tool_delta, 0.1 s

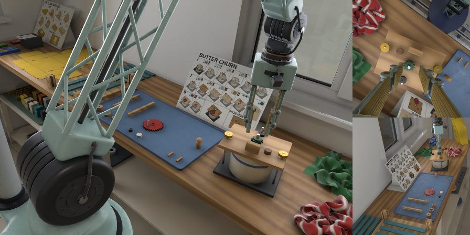R 313 511 792, 0 100 1, -97 0 26, 49. Base. Camera 716, 3 53 85, 100 -7 0

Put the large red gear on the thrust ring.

R486534479500501486540 B500500500
